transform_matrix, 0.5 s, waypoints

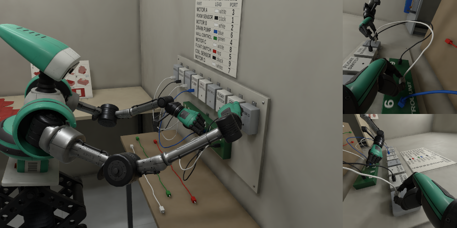R 665 -362 1125, 72 39 -58, -6 86 51, 3, tips 17 34 124, 17 59 126, 6 45 63, -10 44 55, -22 42 51. L 666 -99 974, 68 -20 -70, 1 96 -27, 3, tips 15 -34 124, 16 -58 126, 7 -45 62, -10 -43 55, -22 -42 50. Base. Camera 143 -1232 1522, 30 89 -34, 95 -32 1
right matrix: -0.694 -0.059 0.718 0.665 0.330 0.860 0.389 -0.362 -0.640 0.507 -0.577 1.125; gripper: 0.003; thumb: 0.017 0.034 0.124; index: 0.017 0.059 0.126; middle: 0.006 0.045 0.063; ring: -0.010 0.044 0.055; little: -0.022 0.042 0.051
left matrix: -0.729 0.009 0.684 0.666 -0.175 0.964 -0.199 -0.099 -0.662 -0.265 -0.701 0.974; gripper: 0.003; thumb: 0.015 -0.034 0.124; index: 0.016 -0.058 0.126; middle: 0.007 -0.045 0.062; ring: -0.010 -0.043 0.055; little: -0.022 -0.042 0.050
base: 0.000 0.000 0.000

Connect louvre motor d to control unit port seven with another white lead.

right matrix: -0.699 -0.065 0.712 0.673 0.318 0.864 0.391 -0.362 -0.640 0.500 -0.583 1.125; gripper: 0.000; thumb: 0.017 0.048 0.119; index: 0.019 0.044 0.120; ring: -0.010 0.043 0.056
left matrix: -0.726 0.001 0.688 0.674 -0.176 0.966 -0.187 -0.098 -0.665 -0.257 -0.701 0.973; gripper: 0.000; thumb: 0.017 -0.046 0.120; index: 0.018 -0.045 0.121; ring: -0.010 -0.043 0.056
